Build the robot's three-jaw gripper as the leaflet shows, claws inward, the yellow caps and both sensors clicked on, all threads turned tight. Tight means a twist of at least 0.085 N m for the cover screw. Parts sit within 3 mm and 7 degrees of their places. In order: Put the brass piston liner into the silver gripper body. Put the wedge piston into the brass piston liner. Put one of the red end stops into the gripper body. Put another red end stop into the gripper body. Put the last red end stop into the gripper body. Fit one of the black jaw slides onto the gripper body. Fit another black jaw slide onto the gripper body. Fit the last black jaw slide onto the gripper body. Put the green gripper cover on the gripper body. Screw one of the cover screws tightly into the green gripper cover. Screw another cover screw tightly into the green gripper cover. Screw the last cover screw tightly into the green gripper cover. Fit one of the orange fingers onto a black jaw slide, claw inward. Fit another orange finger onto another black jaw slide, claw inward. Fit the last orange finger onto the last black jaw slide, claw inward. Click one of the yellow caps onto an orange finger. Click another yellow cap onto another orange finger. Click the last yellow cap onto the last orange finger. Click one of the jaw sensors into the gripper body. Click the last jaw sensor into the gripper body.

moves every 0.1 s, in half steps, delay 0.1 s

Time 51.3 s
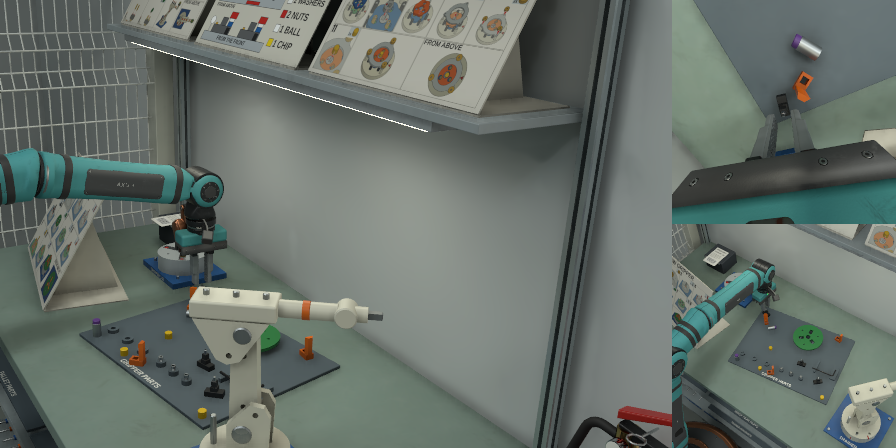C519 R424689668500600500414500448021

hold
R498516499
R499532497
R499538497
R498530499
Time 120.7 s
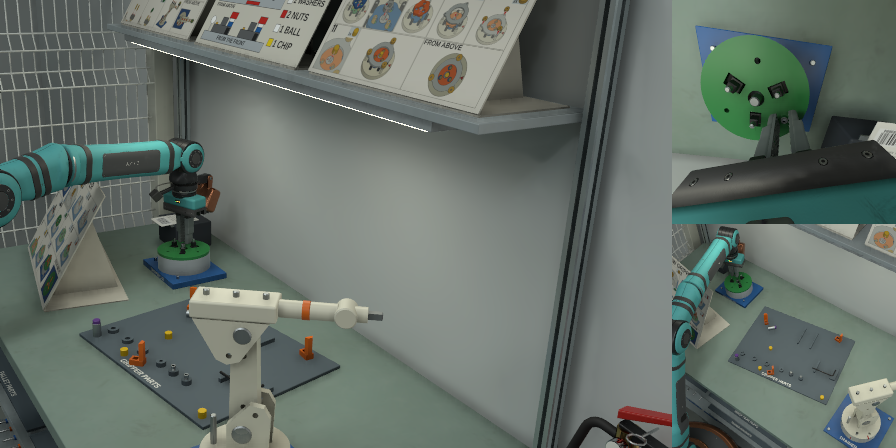C519 R405686728500600500408501540014

R499498498501360502500
R500498498500360502500
R500498498500360500500
R499498498500358500500
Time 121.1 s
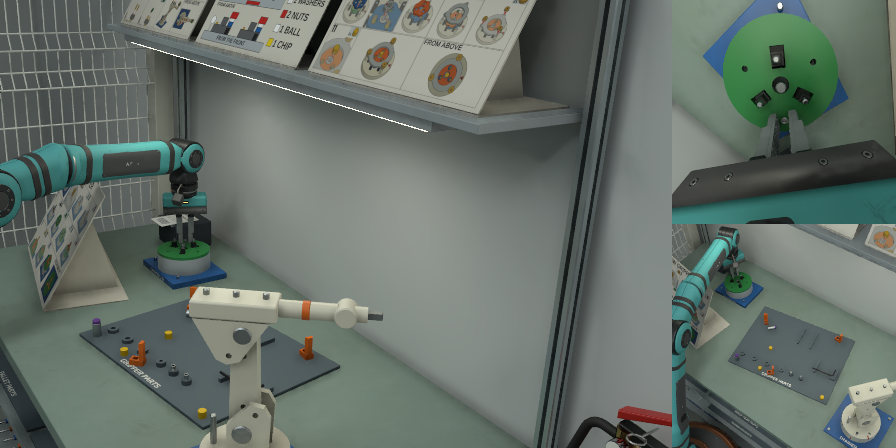C519 R405686728500600500408500461014

R498496499500358500500
R498496499500358500500
R499496498500360500500
R499498498500360500500
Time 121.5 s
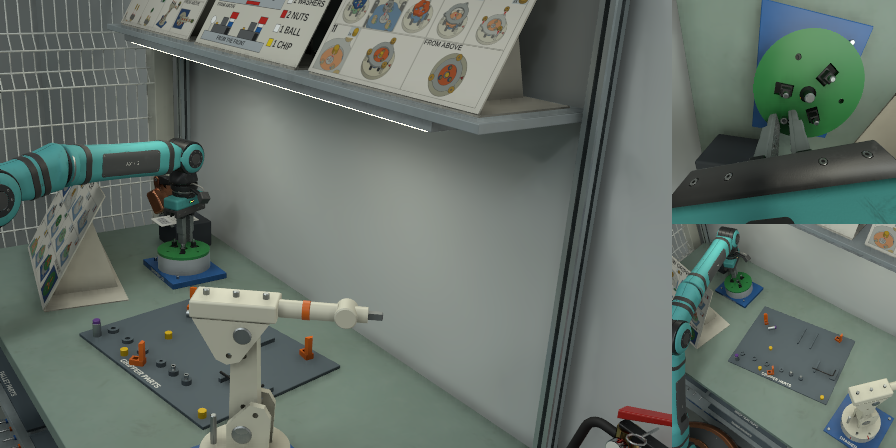C519 R405686728500600500465500406014

R499498498500360500500
R500498498500358500500
R498498498500378500500
R498498499500422500500
